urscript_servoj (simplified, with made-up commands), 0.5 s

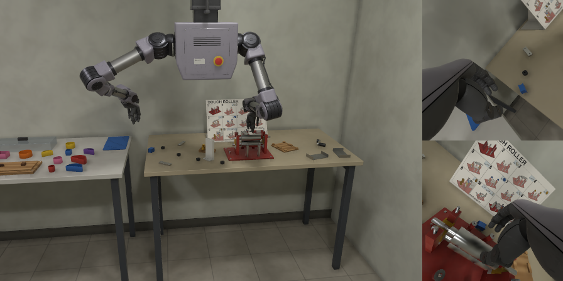R joints -35 13 124 6 -51 8, 289 -314 163, 0 -1 -100, 100 3 0, 51, tips 14 14 124, 23 79 126, 5 79 125, -14 80 121, -35 80 109. L joints -46 62 126 25 -32 26, 318 385 231, 1 0 -100, -94 34 -1, 31, tips 15 -24 124, 23 -70 125, 5 -70 125, -13 -70 121, -33 -71 109. Torso joints 683. Base. Camera -1705 187 822, 93 -12 -34, -13 -99 0
right: servoj([-0.6175, 0.2351, 2.1606, 0.1057, -0.8869, 0.1324])
right: rq_move(121)
right: set_thumb([0.014, 0.014, 0.124])
right: set_index([0.023, 0.079, 0.126])
right: set_middle([0.005, 0.079, 0.125])
right: set_ring([-0.014, 0.080, 0.121])
right: set_little([-0.035, 0.080, 0.109])
left: servoj([-0.7981, 1.0744, 2.1973, 0.4352, -0.5593, 0.4474])
left: rq_move(173)
left: set_thumb([0.015, -0.024, 0.124])
left: set_index([0.023, -0.070, 0.125])
left: set_middle([0.005, -0.070, 0.125])
left: set_ring([-0.013, -0.070, 0.121])
left: set_little([-0.033, -0.071, 0.109])
set_torso([0.683])
set_base([0.000, 0.000, 0.0000])

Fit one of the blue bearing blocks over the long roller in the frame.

right: servoj([-0.2742, 0.2448, 1.7804, 0.4412, -0.8815, -0.1996])
right: set_thumb([0.015, 0.013, 0.124])
right: set_index([0.024, 0.079, 0.126])
right: set_ring([-0.014, 0.079, 0.121])
right: set_little([-0.035, 0.079, 0.109])
left: servoj([-0.7976, 1.0734, 2.1977, 0.4345, -0.5607, 0.4470])
left: set_index([0.022, -0.070, 0.125])
left: set_middle([0.005, -0.069, 0.125])
left: set_ring([-0.012, -0.070, 0.121])
set_base([0.000, 0.000, 0.0001])
